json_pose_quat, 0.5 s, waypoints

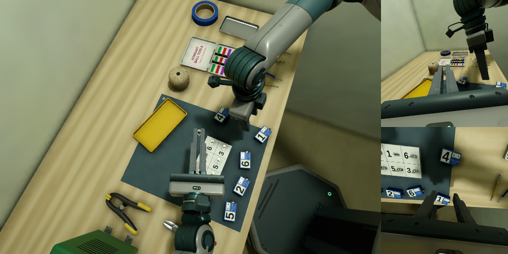R 508 -95 83, -26 -3 -96, 9 -100 0, 50. L 607 50 170, 49 -85 -19, -87 -50 0, 8. Camera 520 177 732, 20 -22 -95, -84 -54 -5
{"right": {"position": [0.508, -0.095, 0.083], "rotation": [0.007, 0.990, 0.045, -0.132], "gripper": 0.050}, "left": {"position": [0.607, 0.050, 0.170], "rotation": [0.318, 0.667, -0.386, 0.553], "gripper": 0.008}}

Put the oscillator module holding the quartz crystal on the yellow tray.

{"right": {"position": [0.551, -0.106, 0.076], "rotation": [-0.046, 0.922, -0.364, -0.122]}, "left": {"gripper": 0.000}}
